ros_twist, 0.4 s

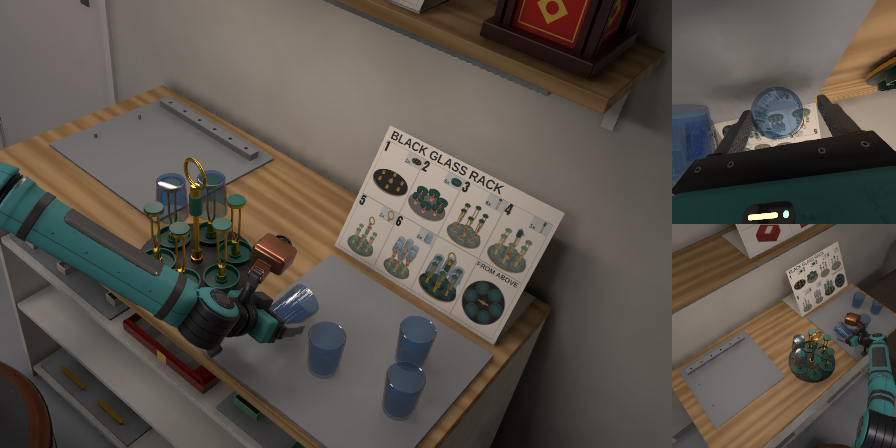R 419 -674 39, 79 -22 -57, 27 96 0, 88. Base. Camera -449 -1083 1064, 73 27 -63, 43 -90 11

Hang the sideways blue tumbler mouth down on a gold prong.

twist: {linear: {x: -0.002, y: -0.010, z: 0.000}, angular: {x: 0.00, y: 0.00, z: 0.00}}
gripper: {position: 0.078}
cmd_vel: {linear: {x: 0.000, y: 0.000}, angular: {z: 0.000}}
